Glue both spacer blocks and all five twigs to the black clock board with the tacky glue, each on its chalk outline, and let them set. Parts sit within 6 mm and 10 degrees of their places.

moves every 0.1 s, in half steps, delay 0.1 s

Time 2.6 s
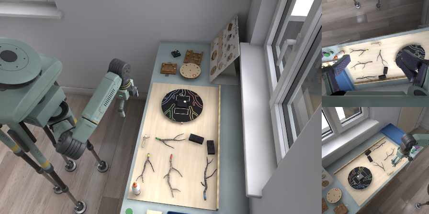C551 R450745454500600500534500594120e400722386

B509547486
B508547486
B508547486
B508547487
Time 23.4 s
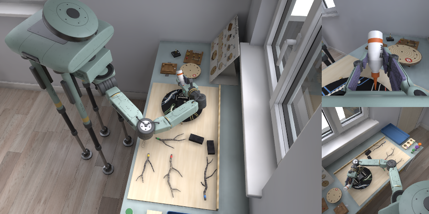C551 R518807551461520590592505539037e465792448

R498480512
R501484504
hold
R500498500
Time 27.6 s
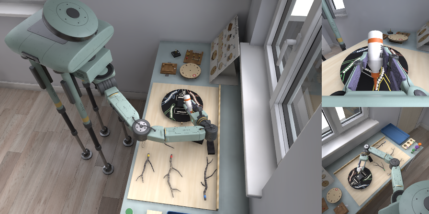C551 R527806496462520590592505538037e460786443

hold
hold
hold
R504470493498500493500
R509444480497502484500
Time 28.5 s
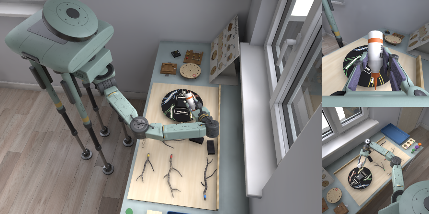C551 R531793486472536589592483536037e458775440

R526482431481506445500
R523482426478506446500
R519484426477506450500
R514484420473508449500
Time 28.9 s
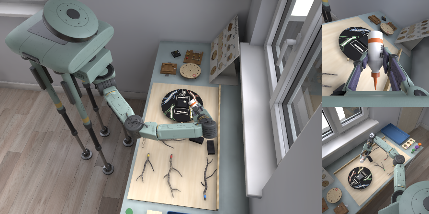C551 R536789471494556583580454537037e451769436

R508486416470508452500
R500486413467510455500
R491488408464512456500e418476468
R482488403461516459500
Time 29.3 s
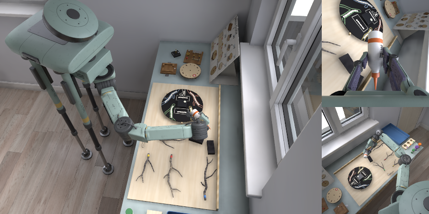C551 R538787456517569570566439544037e441765432

R470490401459520465500
R458494399458524469500
R447496402458528473500
R439500407459532478500
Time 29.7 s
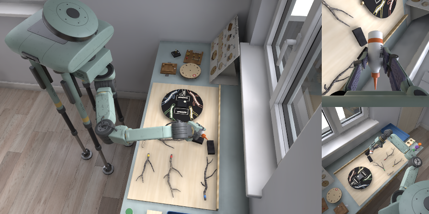C551 R531785432548579539556438556037e413762426

R430504408459538484500
R425506415461540489500e382468517
R421506422463542492500
R415508427464544494500
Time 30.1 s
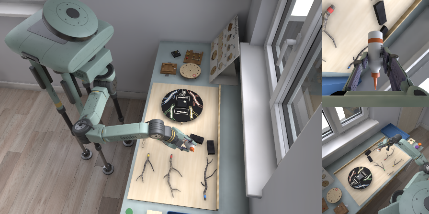C551 R516786413563578498565449556037e387756429

R417510434465544498500
R416512437465544503500
R416510442466544505500
R414512443467548510500
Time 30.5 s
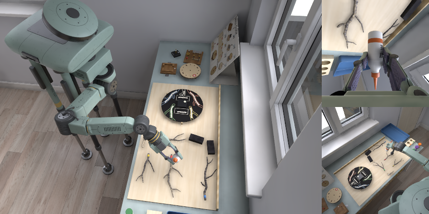C551 R498788399556572459581462544037e372746436

R412512447470548513500e488486511
R413512451471548516500e499508497
R411514453475550519500e512498496
R414514456476550521500e530486493
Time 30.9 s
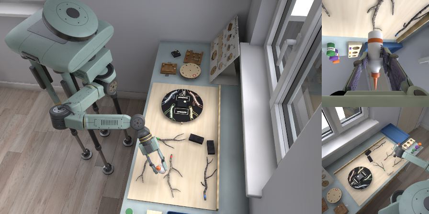C551 R479791388530563429595477520037e371744438

R413514458480552523500e533508484
R416520461481550523500e537516479
R422540467484546522500e541516478
R435556474487538521500e544506481
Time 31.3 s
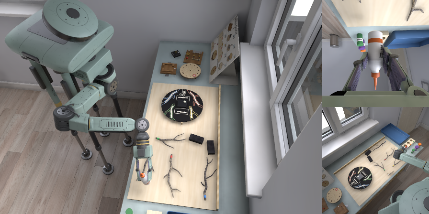C551 R463794381497555417599491491037e375745435

R459560484491526514500e539508484
R486546493
R498528499
hold
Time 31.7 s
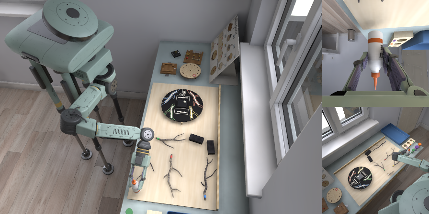C551 R453805377477547415596499473037e382747432

hold
hold
hold
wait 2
R498516499
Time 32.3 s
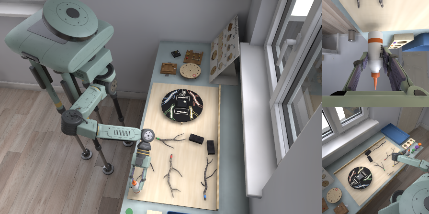C551 R453806377476548415596499473037e383748432

R497532501501500498500
R499534502
R502524501
R502510501
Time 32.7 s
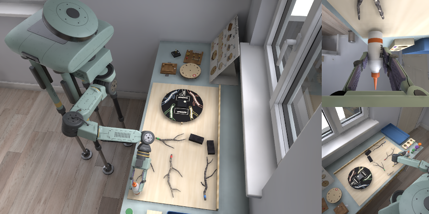C551 R453812377477548415596499473037e383751431

R500504500
hold
hold
R500504500502500501523
hold
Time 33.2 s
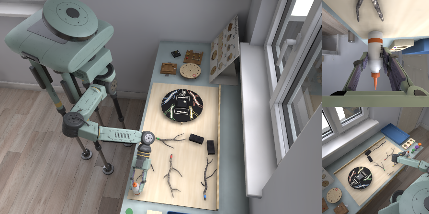C551 R453812377477548415596499473037e383751431

hold
hold
hold
hold
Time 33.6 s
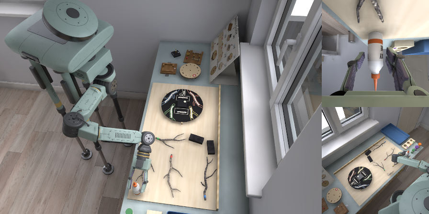C551 R453813377476548416596499473060e383751431

R500498506
R503492516
R509480530
R515464549
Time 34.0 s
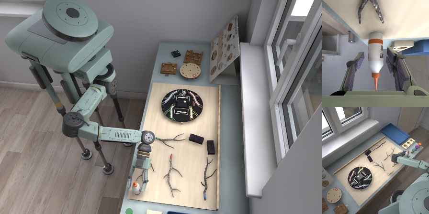C551 R454812379476548416596499473060e384750431

R531460559506494502500e512480502
R550464559516482508500e514478503
R570476560527468513500e520476503
R589488568533458515500e528482499
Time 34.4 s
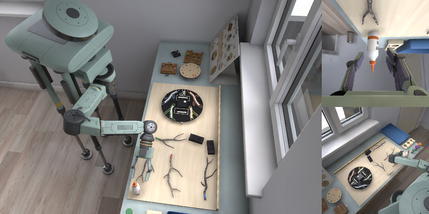C551 R462804391482554418598504482060e387745432

R599498576536454519500e538490494
R598504578538454519500e549500491
R600508579538454517500e554508489
R597510580538454517500
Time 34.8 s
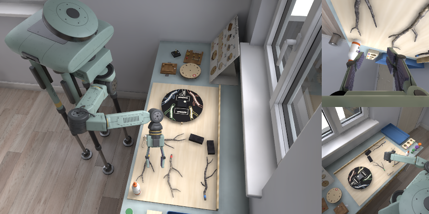C551 R480803405497571429598517513060e394744431

R599512580538452517500
R597514580538452517500
R597516580538452517500
R596518579537454517500e592536497
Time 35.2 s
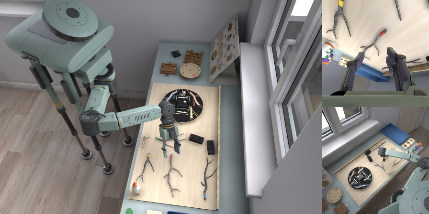C551 R503806424508590456582519554060e413747429

R596520579537454517500
R592522576537454517500
R586524571533458515500
R577528564529462514500
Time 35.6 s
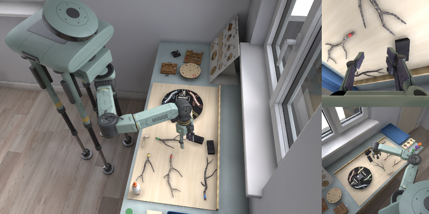C551 R521810438506598481560512579060e429753429

R554528546522472510500
R533524528513484505500
R518518515508492503500
hold
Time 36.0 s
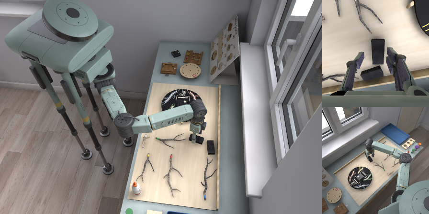C551 R533816449500600499541501591060e444760434

hold
hold
hold
hold
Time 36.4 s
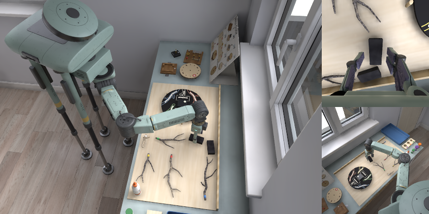C551 R534817450500600500540500592060e446761434

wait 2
R500512500
R502522501
R502526501
R503522499
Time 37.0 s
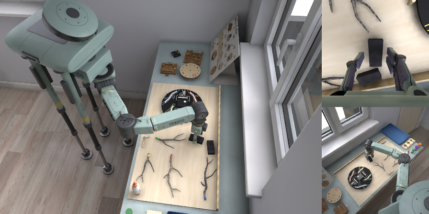C551 R534819450500600500540500592060e446762434

R500514500
R500508500
hold
hold
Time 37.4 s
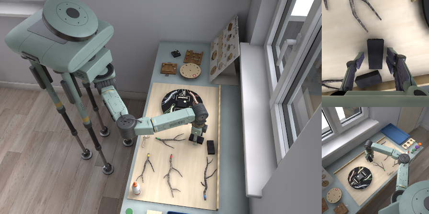C551 R534822450500600500540500592060e446763434

R500500500500498500460
R500500500500498500460
R500500500500500500460
R500500500500500500460
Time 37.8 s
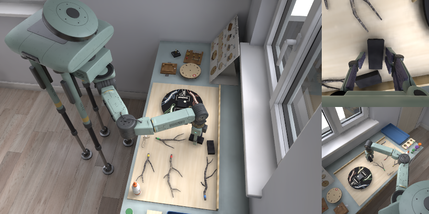C551 R535822450500600500539500592050e446764434

R500500500500500500460
R500500500500500500463
hold
hold
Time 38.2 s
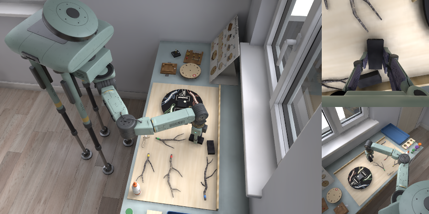C551 R535822450500600500539500592036e446764434

hold
hold
hold
hold
R500488500
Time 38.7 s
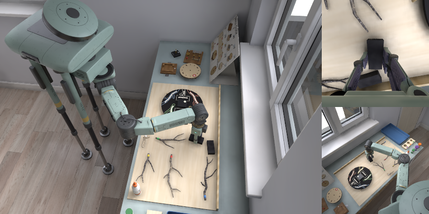C551 R535822450500600500539500592036e446764434

R501478504
R501480522
R504492537
R507510534
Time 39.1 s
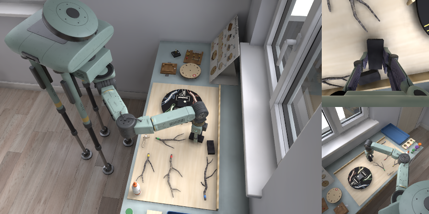C551 R535819452500600500540500592036e446762434

R506522521
R501520509
hold
hold
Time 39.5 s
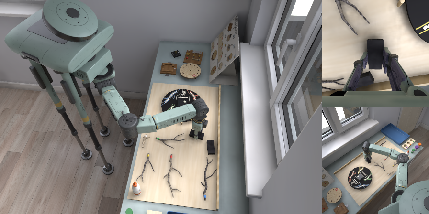C551 R536822457500600500539500592036e448763435

hold
R500500500500500500510
R500500500500500500509
hold
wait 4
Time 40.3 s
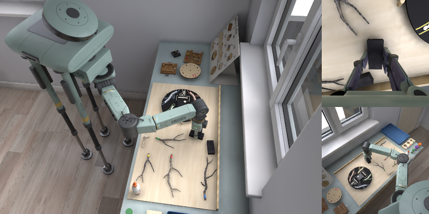C551 R536822457500600500539500592041e448763435

hold
R500494500
R500482500
R500470500
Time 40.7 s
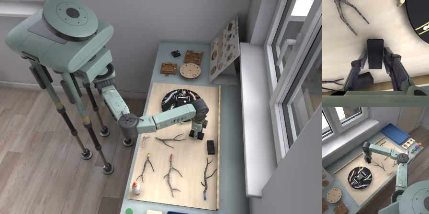C551 R536822457500600500539500592045e448763435

R500460500
R500464500500514500540
R500482500500540500540
R502498501500558500540
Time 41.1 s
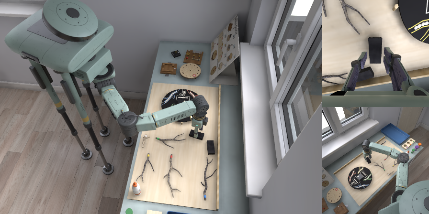C551 R536815457500600500543500590045e448759435

R501504503500564500540
R501504503500566500540
R501504503500568500538
R501504503500566500500
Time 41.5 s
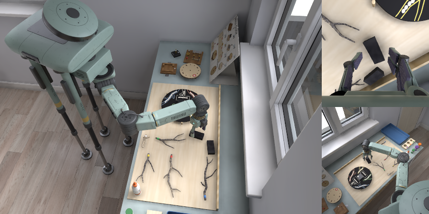C551 R536815457500600500578500562073e448758436

R501506503500566500500
R501506503500566500500
R501506503500566500500
R501506503500566500500
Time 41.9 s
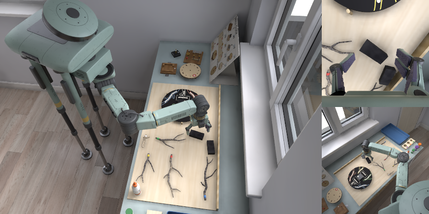C551 R536816458500600500599500512102e449757436

R501506503500564500500
R499506502500556500500
R499506502501546498500
R499504502501528498500
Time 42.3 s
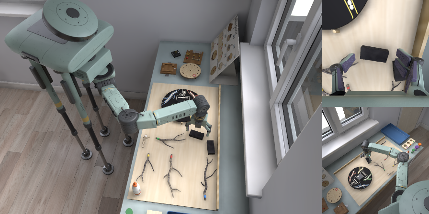C551 R536817458500600500595500469102e448756436

R500502500500512500500
hold
hold
hold
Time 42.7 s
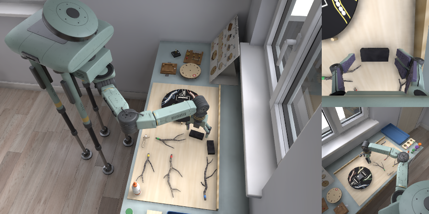C551 R536818458500600500592500460102e448756436

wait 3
R495504496500498500494
R491508490
R492512491
R497516497
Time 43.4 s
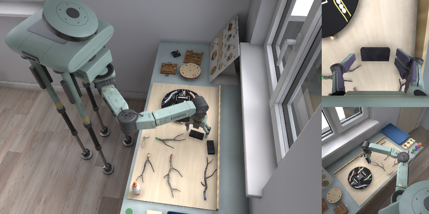C551 R535819457500600500592500461096e447757435

R500520500
R501520498
R501514498
R500506500
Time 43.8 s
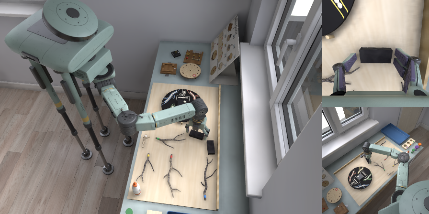C551 R535822457500600500592500461096e447758435

hold
R500502500
R500502500500500500460
R500500500500500500460
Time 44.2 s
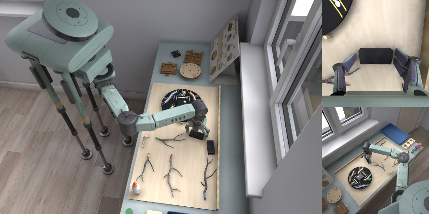C551 R535823457500600500592500461096e447758435

R500498500500500500460
R500500500500500500460
R500500500500500500460
R500500500500500500490
